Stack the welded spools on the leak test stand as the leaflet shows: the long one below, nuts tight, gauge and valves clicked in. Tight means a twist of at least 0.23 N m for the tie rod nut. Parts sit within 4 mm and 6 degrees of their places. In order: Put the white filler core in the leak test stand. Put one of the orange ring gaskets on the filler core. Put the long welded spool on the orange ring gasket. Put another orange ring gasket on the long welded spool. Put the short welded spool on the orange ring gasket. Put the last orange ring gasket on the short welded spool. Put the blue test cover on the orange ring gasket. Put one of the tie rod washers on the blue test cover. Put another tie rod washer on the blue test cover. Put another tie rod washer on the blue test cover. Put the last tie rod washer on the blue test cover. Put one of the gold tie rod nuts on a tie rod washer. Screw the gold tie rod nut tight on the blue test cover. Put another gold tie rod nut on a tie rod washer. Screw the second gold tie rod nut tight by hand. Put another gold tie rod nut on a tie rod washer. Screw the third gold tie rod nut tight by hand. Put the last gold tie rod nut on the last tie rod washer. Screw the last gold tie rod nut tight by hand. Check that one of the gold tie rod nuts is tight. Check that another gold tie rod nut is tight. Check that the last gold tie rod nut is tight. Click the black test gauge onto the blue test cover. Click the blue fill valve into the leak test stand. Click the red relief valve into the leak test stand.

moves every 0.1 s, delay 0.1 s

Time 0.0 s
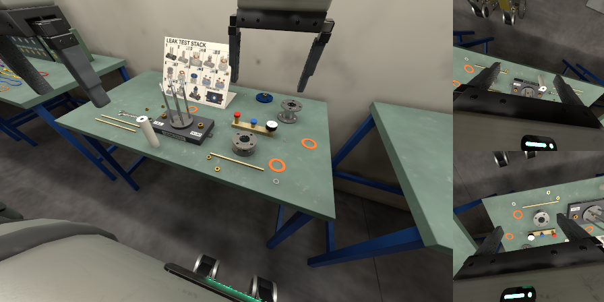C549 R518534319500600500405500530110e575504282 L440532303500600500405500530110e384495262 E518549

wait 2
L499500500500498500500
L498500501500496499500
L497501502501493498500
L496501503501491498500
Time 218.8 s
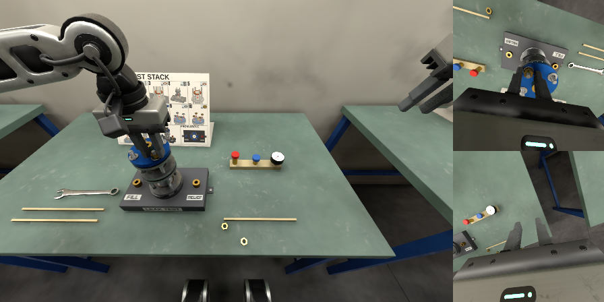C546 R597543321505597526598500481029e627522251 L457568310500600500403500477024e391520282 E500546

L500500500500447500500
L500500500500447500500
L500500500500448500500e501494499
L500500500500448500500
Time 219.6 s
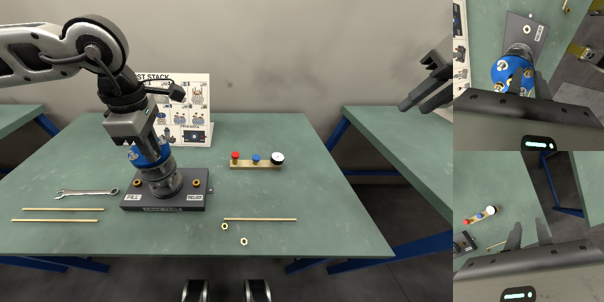C546 R597543321505597526598500481029e627522251 L457568310500600500517500401024e391517281 E500546

L500499500500447500500
L501500500500447500500
L501500500500448500500e501493499
L500500500500448500500
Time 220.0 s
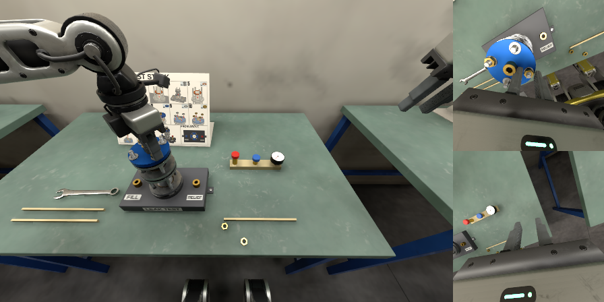C546 R597543321505597526598500481029e627522251 L457568310500600500588500452024e392514280 E500546

L500500500500447500500
L500500500500447500500
L500500500500448500500e501492498
L500500500500448500500
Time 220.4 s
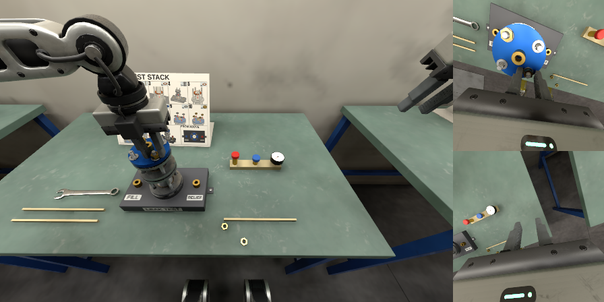C546 R597543321505597526598500481029e627522251 L457568310501600500595499530024e392512279 E500546

L500500500500447500500
L500500500499447500500
L500500500499456500500
L500500500500476500500
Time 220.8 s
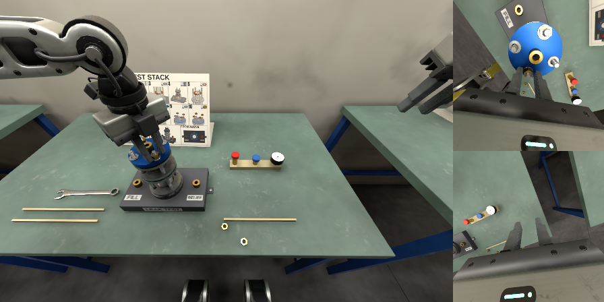C546 R597543321505597526598500481029e628522251 L457568310501600500546500589024e392510279 E500546

hold
hold
L500500500500501500489
hold
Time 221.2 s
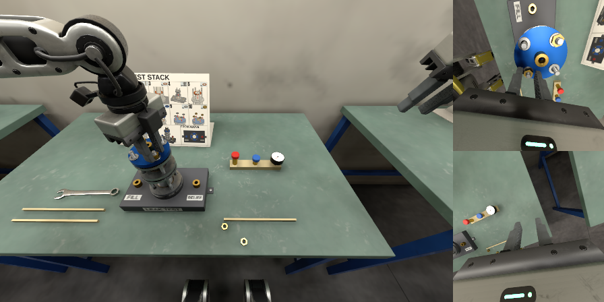C546 R597543321505597526598500481029e627522251 L457568310501600500534500594024e392510279 E500546

hold
hold
L500500500500501500500
L500500500500518500496e501499500
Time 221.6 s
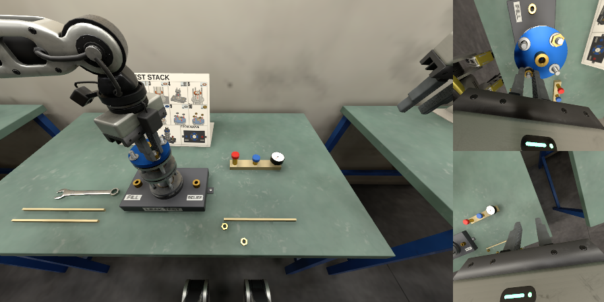C546 R597543321505597526598500481029e628522251 L457568310501600500535500594016e392510279 E500546

L500500500500539500500
L500500500500550500500
L500500500500552500500
L500500500500552500500e500503501
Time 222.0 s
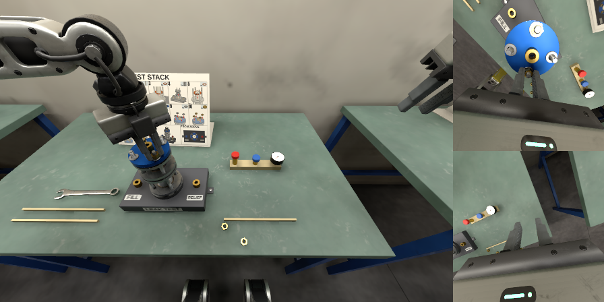C546 R597543321505597526598500481029e627522251 L457568310500600500581500558016e392511279 E500546

L500500500500553500500
L500500500501553500500
L500500500501552500500
L500500500500552500500e499504501
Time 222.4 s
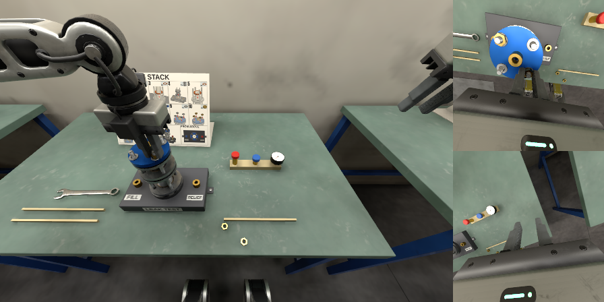C546 R597543321505597526598500481029e627522251 L457568310500600500598500482016e392513280 E500546

L500500500500553500500
L500500500500553500500
L500500500500553500500
L500500500500553500500e500504501
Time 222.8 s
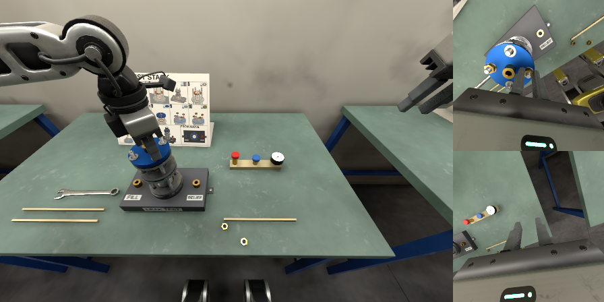C546 R597543321505597526598500481029e627522251 L457568310500600500555500417016e391516280 E500546

L500500500500552500500
L500500500500552500500
L500500500500553500500e499502500
L500500500500553500500
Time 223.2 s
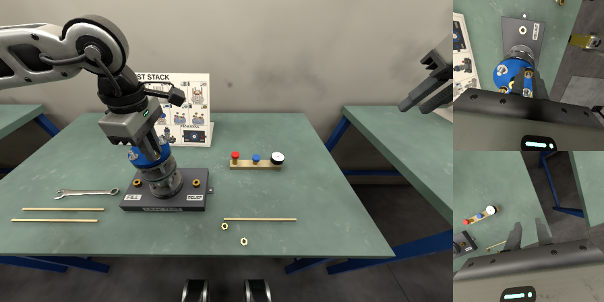C546 R597543321505597526598500481029e627522251 L457568310500600500468500405016e391518281 E500546

L500500500500552500500
L500500500500552500500
L500500500500553500500e499503500
L500500500500553500500
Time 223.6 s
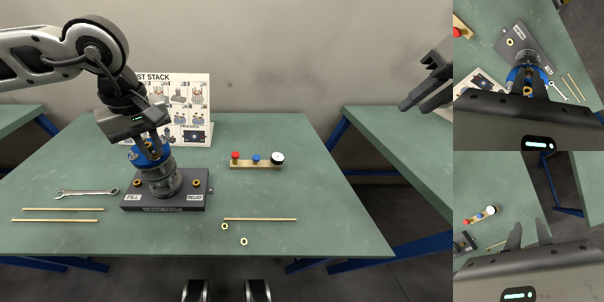C546 R597543321505597526598500481029e627522251 L457568310500600500415500448016e391520281 E500546

L500500500500552500500
L500500500500552500500
L500500500500553500500e499502500
L500500500500553500500
